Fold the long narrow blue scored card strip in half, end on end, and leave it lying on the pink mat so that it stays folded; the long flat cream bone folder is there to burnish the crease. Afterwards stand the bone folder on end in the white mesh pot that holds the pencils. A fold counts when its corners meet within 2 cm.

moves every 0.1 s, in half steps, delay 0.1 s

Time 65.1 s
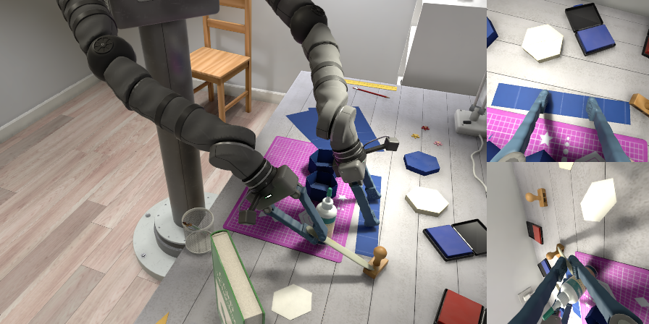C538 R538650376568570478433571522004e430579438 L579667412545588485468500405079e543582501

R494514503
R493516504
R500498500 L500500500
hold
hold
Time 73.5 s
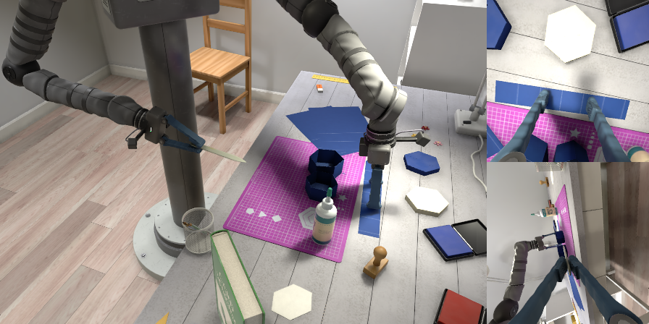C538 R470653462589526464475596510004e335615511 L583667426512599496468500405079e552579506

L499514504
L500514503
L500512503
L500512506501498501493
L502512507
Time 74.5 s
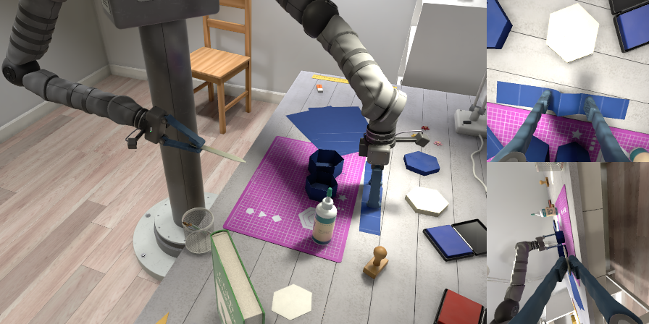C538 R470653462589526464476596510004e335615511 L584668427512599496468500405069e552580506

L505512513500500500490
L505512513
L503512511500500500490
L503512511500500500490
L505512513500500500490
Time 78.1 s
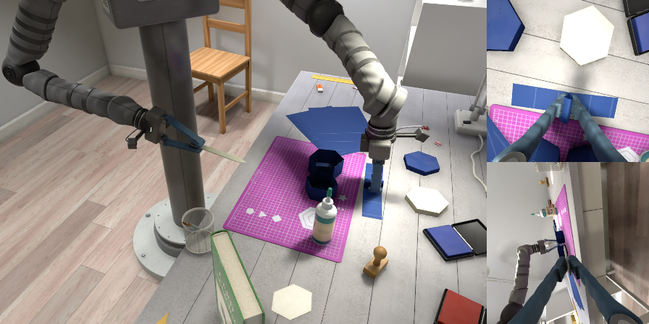C538 R470653462589526464476596509004e335615511 L586668433511599496468500405004e557582514

L502506504
L500500500
L499496499
L499490499e507490501
L500480500
L501468499
L500450500
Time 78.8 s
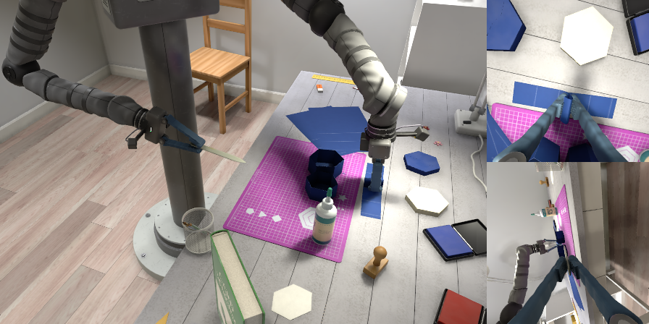C538 R470653462589526464475596510004e335615511 L586667433512599496468500405003e559580514

L500434500
L497420500
L494410503
L487394505
L482382508
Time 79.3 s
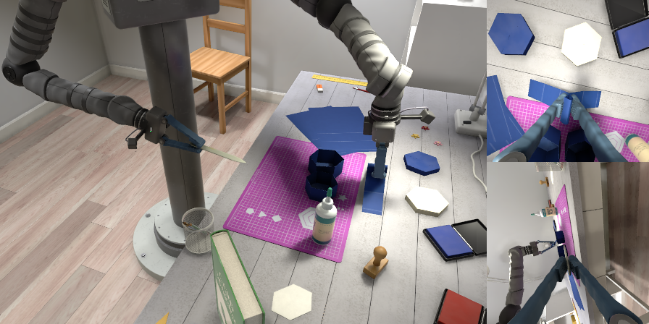C538 R470653462589526464476596510004e335615511 L585652433512599496468500405003e565575518

L463374509497502503500
L442380511494504503500
L417394512490506504500e536462537
L396412514486506506500
L379432509483506509500
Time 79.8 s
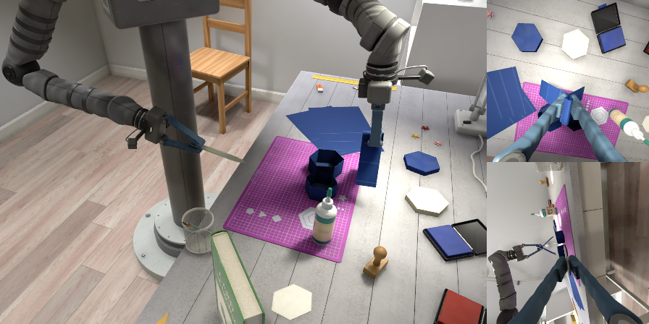C538 R470653462589526464476596510004e335615511 L575629435511599491466495406003e572567525

L369450505482506510500
L360470496482506510500
L357486488479504510500
L357500479478504512500
L356510474478502512500
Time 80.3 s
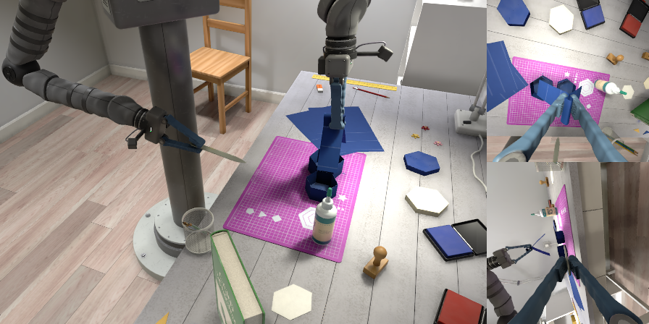C538 R470653462589526464475596510004e335615511 L552621435506598479463483409003e573567527

L359518468475500512500
L362526462475500512500
L367536456472500512500
L372544452471502513500e447576483
L383550449471502513500
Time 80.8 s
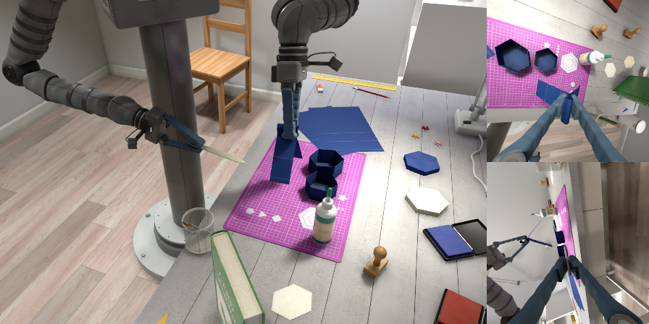C538 R470653462589526464475596510004e335615511 L521625427498592461465463414003e565579522

L397550449471500513500
L421542458476500510500
L446532470482500508500
L471520484
L486510492
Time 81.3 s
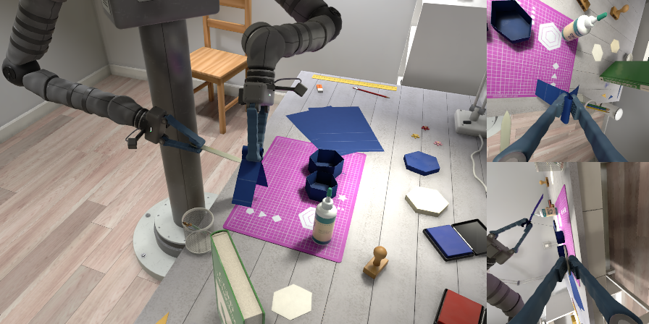C538 R470653462589526464475596510004e335615511 L504634419491584447468447421003e557590521

L496504496497500500500
hold
hold
hold
L500500500496500502500
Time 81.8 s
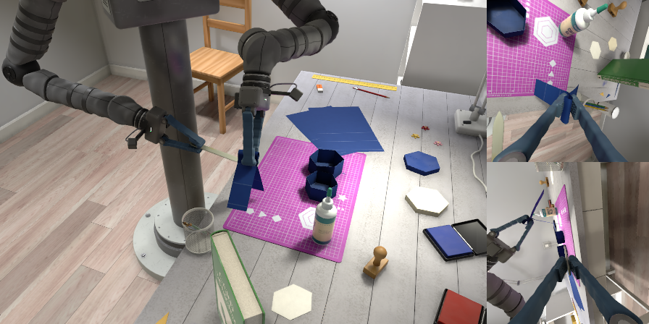C538 R470653462589526464475596510004e335615511 L503635418491583445468446422003e556591521

L500502500490500504500
L500504500479500508500
L500506500469500512500
L499506499461500515500
L499508499455500518500
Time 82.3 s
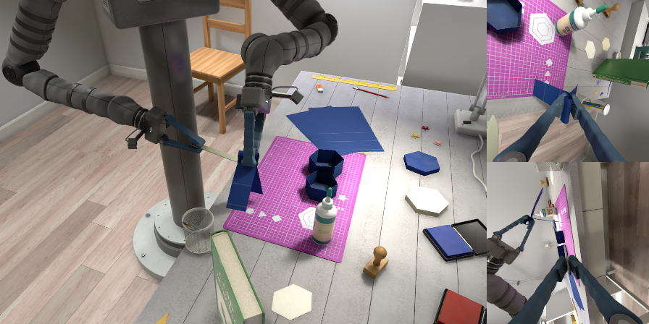C538 R470653462589526464475596510004e335615511 L503636418487574434472433431003e558596530

L499506499454500519500
L499508501452500518500
L499506501455500518500
L497508503459500517500
L500510508469500512500
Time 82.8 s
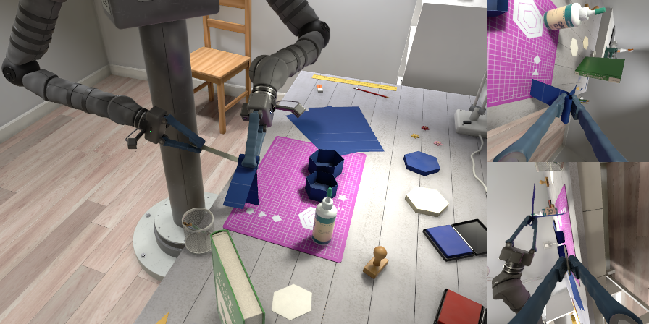C538 R470653462589526464475596509004e335615511 L502637418479549415482413455003e555606547

L506518517
L512530531497500500500
L517540541511500494500e519488524
L517544543520500491500
L516542538527500489500
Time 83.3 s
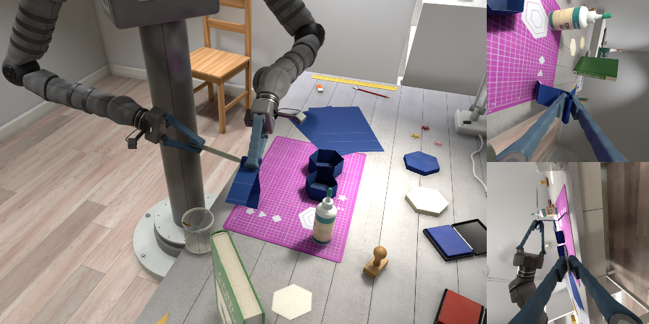C538 R470653462589526464475596510004e335615511 L504643424479546414482412457003e555608554

L515538534528500488500
L512534531529500489500
L511534529529500489500
L511532527529500489500
L509530522527500489500
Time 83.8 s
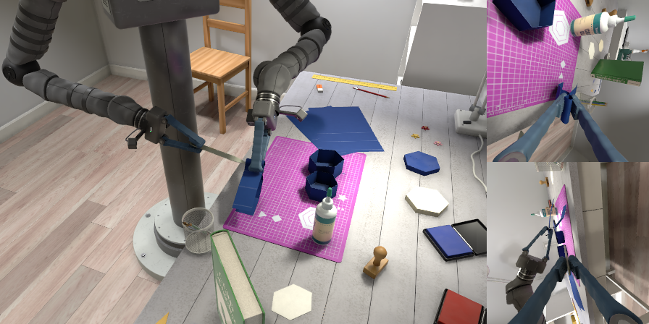C538 R470653462589526464475596510004e335615511 L507650430483564425476423441003e559603551

L508526518527500489500
L506522514524500490500
L505520513524502490500
L506520511524500490500
L503520511525500491500
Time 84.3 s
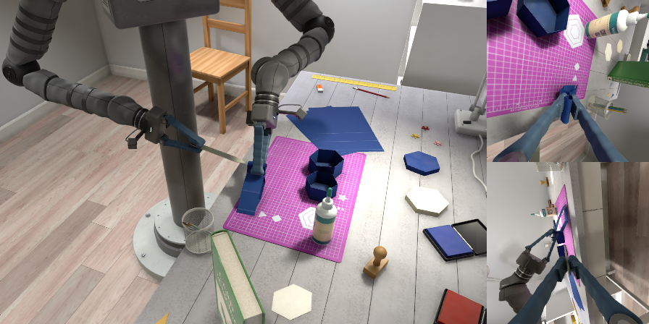C538 R470653462589526464475596510004e335615511 L508655433488576437471436429003e560601546

L503520511525500491500
L503520511525500491500
L506518511524500490500e498484456
L504518510524500490500e495484456
L504518510524500490500
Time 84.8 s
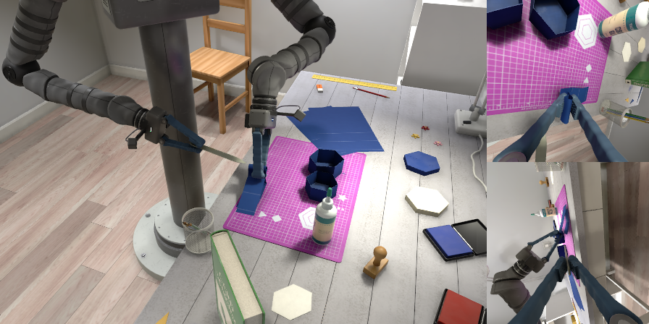C538 R470653462589526464475596510004e335615511 L509659435493586450467451419003e559599538

L504518510524500490500
L502516507522500491500
L503512506521500492500
L502512504521500492500
L503512506521500492500
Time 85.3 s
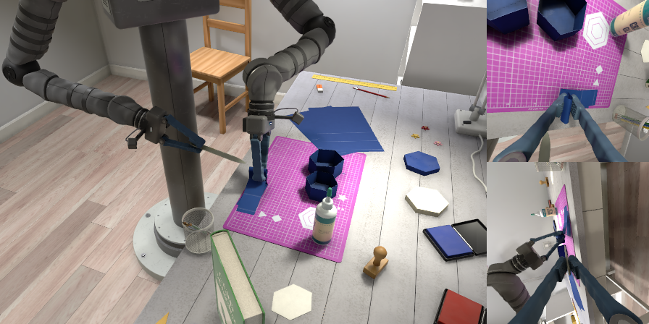C538 R470653462589526464475596510004e335615511 L510662437499593464465466413003e557597530

L502510504521500492500
L502510504521500492500
L502510504520500491500
L502510504520500491500
L502512504521500490500
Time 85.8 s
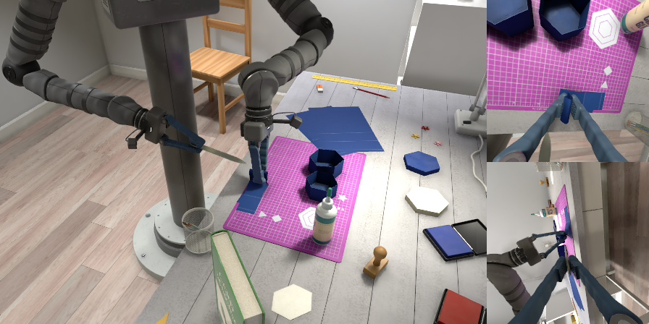C538 R470653462589526464475596510004e335615511 L510664437503597476463479409003e554596524

L502510504521500492500
L502510504521500492500
L503510506520500491500
L502508504518500492500
L502508504515500493500
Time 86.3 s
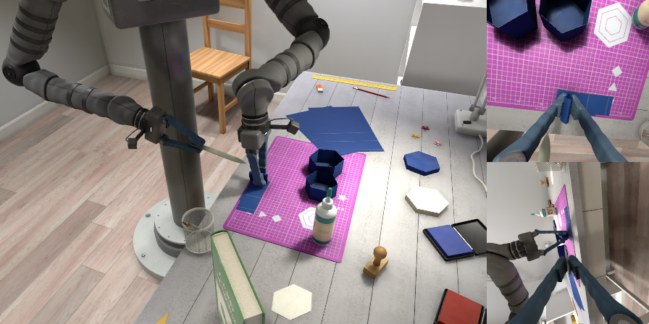C538 R470653462589526464475596510004e335615511 L510666438510599491462495407002e548594515

hold
hold
hold
hold
L500488500
L501472501
